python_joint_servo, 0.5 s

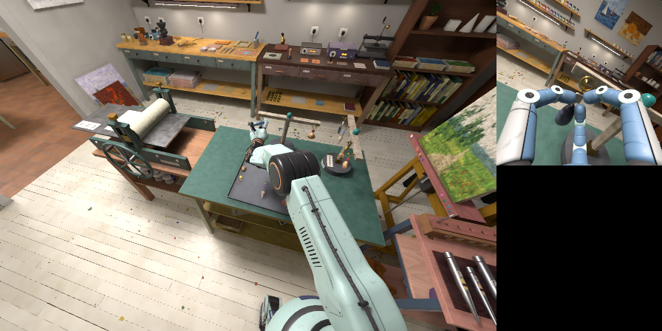R joints -30 70 62 -148 54 -112, 792 343 219, 100 8 3, 8 -100 -2, 14, tips 0 -14 132, 12 8 133, -13 9 133. Torso joints 320. Base. Camera 43 229 767, 62 16 -77, 24 -97 0
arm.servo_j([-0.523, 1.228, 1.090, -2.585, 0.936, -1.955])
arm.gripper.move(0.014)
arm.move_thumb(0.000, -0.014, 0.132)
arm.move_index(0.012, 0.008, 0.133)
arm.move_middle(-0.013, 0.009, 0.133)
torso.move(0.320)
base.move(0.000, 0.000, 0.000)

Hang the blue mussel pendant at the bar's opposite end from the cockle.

arm.servo_j([-0.509, 1.283, 0.972, -2.576, 0.879, -1.987])
arm.gripper.move(0.000)
arm.move_thumb(0.000, -0.003, 0.124)
arm.move_index(-0.002, 0.000, 0.122)
arm.move_middle(0.002, 0.001, 0.122)
